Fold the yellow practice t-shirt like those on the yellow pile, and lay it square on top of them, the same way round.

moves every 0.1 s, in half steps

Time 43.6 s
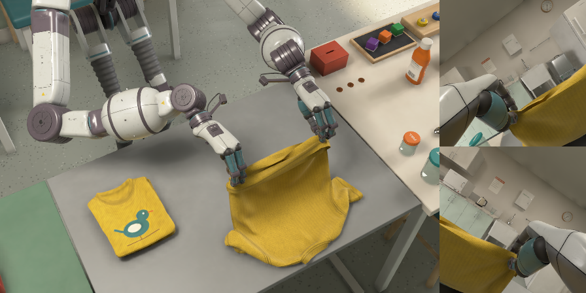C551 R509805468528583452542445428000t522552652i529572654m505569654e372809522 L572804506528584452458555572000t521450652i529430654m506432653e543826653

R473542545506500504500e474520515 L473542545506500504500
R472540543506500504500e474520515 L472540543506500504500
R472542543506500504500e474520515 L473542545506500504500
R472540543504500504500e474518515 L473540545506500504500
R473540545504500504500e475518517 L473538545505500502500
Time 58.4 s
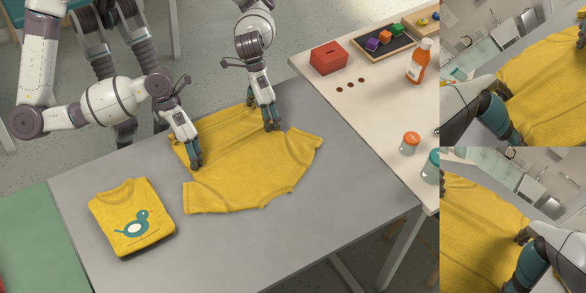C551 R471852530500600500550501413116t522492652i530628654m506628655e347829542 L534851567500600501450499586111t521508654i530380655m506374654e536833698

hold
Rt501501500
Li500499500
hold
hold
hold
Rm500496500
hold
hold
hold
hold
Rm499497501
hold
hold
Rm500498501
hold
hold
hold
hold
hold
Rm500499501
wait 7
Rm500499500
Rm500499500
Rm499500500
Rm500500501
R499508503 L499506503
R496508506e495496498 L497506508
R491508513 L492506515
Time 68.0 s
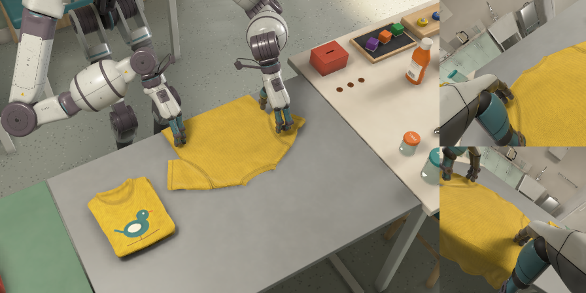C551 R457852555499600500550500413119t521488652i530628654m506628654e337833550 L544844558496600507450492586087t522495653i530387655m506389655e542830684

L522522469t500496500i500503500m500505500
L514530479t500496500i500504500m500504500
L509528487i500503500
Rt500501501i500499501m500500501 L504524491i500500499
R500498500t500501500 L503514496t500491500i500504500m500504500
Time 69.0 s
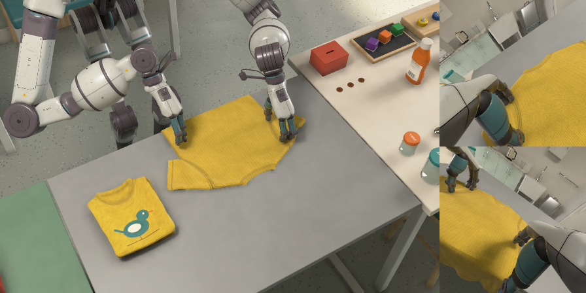C551 R459846550499600501550502413111t522494654i530623656m506627655e341832547 L547850553497600505450494586075t521490653i530394654m506394654e541832681

R535494436503500501500t500502499i500496499m500494499e523482470
R544498418504500503500t500504500i500495499m500491500e531482469
R553498404505500502500t500504500i500496498m500489500e537482468
R556498398t500505500i500495499m500494500e542482468
R552498402503500501500t500507500i500497500m500495500e541482470
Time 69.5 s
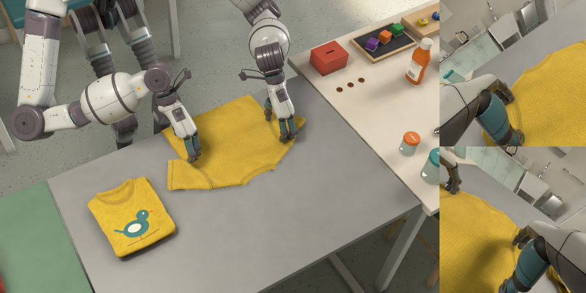C551 R471845528497600505550506414094t522501654i530614655m506615654e350827539 L547850553497600505450494586076t521490653i530394654m506394654e541832681

R546498414503500501500t500504500i500496500m500495500e539484476 Lm499498501
R537502432t500503500i500496500m500495500e529488483 Li500500501
R528510450t500503500i500496500m500495500
R519522466t500503500i500496500m500495500
R514528475t500503500i500496500
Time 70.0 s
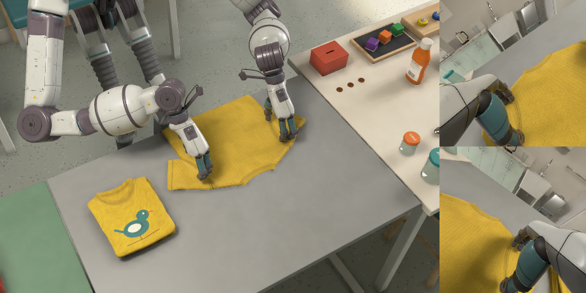C551 R479848513496600506550508414081t522506654i530608655m506607654e358824535 L547850553497600505450494586076t521490653i530394655m505393655e541832682

R508530485t500503500 Lm500499500
R504524491t500506500i500497500m500498500
R503514496t500515500i500491500m500494500 Li500499499m501499500
Rt500501500i500501500m500501500
hold
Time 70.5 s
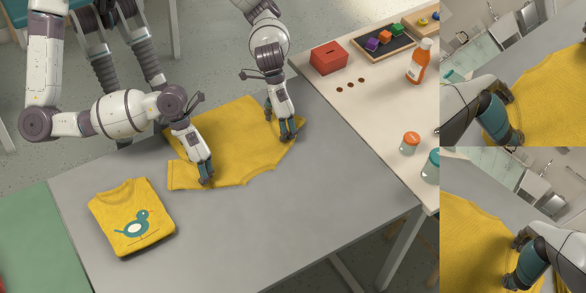C551 R481852512496600506550507414069t522515654i529603655m506604654e358825536 L547850553497600505450494586077t521490653i530393654m506393654e541832682

Ri501506500
Rm499503501
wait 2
Rm500502500
R499504498 L499504498
R501504493 L502504495i500501500
R506504486i500501499 L505504488m500500501
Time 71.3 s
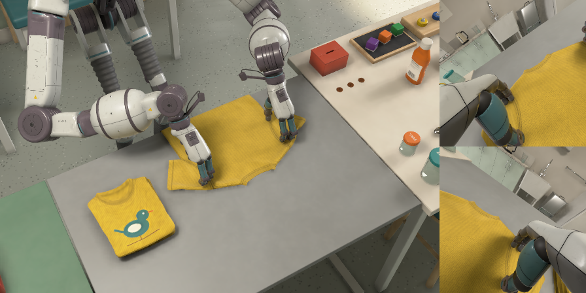C551 R481852511497600505550506414076t522510654i530607655m506607654e357825536 L547850553497600505450494586076t521490653i530394654m506393654e541832681

R511504481 L511504481
R514504475 L515504477i500500501
R516502470i499500500 L519504470m499498500
R519502466e516490487 L519504466m499497500
R522504464e518488487 L521504462i500498500
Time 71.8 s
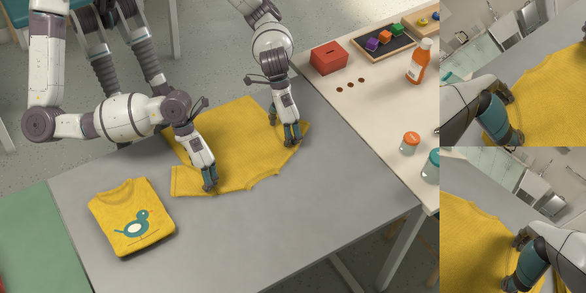C551 R484852505496600505550507414077t522510654i529607654m506606654e361824534 L551850546497600506450494586075t521490653i530395655m505395655e541831675

R521504462i500499501 L521506462m500497500
R521502462 L524506463
R521504462 L524506463
R522504460i501500500 L523506461
R522504460 L521506462i500498499
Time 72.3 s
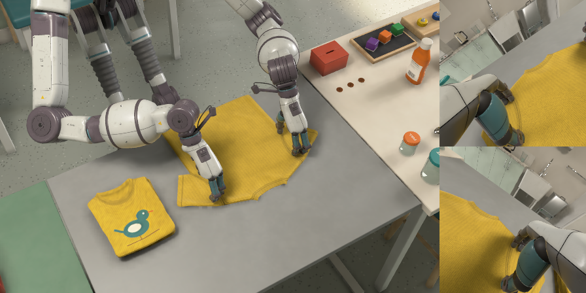C551 R490852495496600506550507414076t522510654i530606655m506606654e367822531 L557850537497600505450494586076t521490653i530394655m505393654e542830666

R521504462 L522506464i500497499
R521504462 L523506461
R521504462 L523504461
R521504462m500502501 L523504461
R521504462e521486489 L522504464m501498501
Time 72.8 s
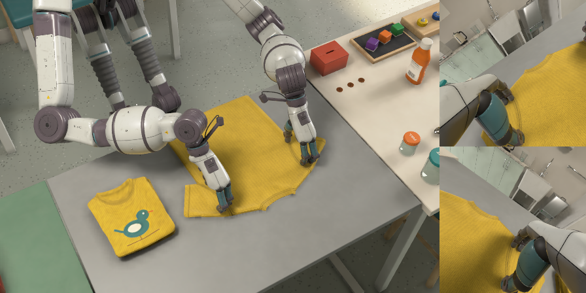C551 R495852486496600506550507414076t522510654i530606655m506606654e374820529 L563850528497600506450493586077t521490653i530392654m505393654e542828656

R520504461 L521504462i500500501
R520504461m500503501 L523504461
R521504462 L523506461
R521504462i499501500 L524506463m500499500
R521504462 L521506462
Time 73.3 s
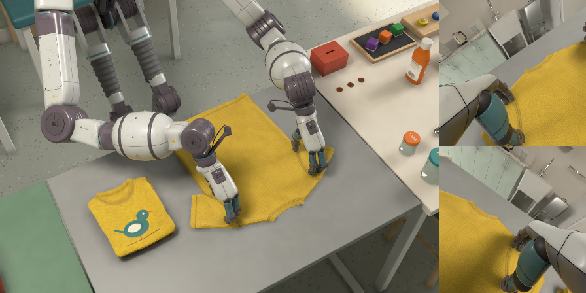C551 R501852476496600506550507414076t522510654i530606655m506606655e380816527 L568850518497600506450493586077t521490653i530393655m506393655e542825647

R521504462 L521506462m499499500
R523504461m500503500 L523506461i500500499
R520504461 L523506461e504480464
R521504462 L522506464
R519504466i501500500 L521506467
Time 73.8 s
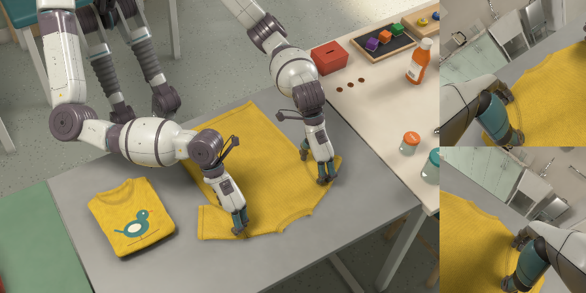C551 R506852466496600506550507414076t522510654i529607655m506607654e388813525 L574850509497600506450493586076t521490653i530394654m506394654e542821638

R517504471 L517506471
R514504475e516486492 L515504477i500499501
R512504480e513486494 L512506480i500498501m500497501
R508504485 L510506484
R506504490 L506506490
